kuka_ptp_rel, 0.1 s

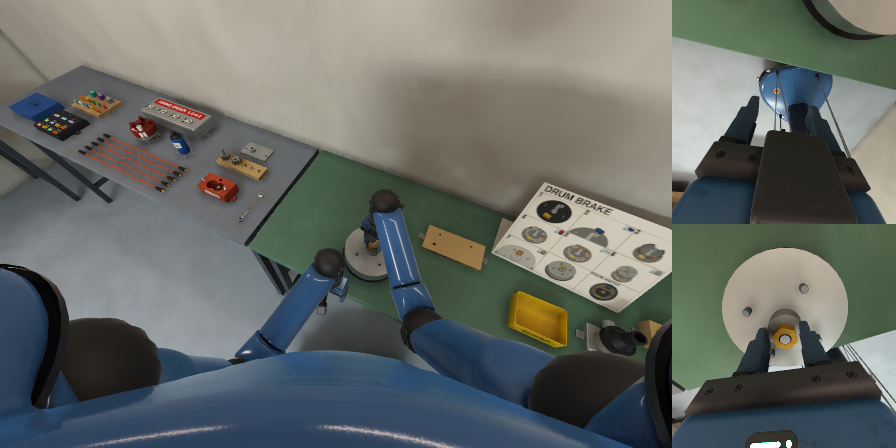R joints -15 15 91 0 -106 -131, 509 -99 989, 0 0 -100, -56 -83 1, 42. L joints -34 -5 110 0 -105 13, 343 35 955, 0 0 -100, -36 -93 0, 68. Torso joints 836. Base. Camera 99 4 1747, 53 3 -85, 6 -100 0

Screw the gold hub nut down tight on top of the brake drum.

R: PTP_REL {A1 -0.01, A2 0.04, A3 -0.03, A4 0.00, A5 -0.02, A6 -0.28}
R: GRIP(2.3)
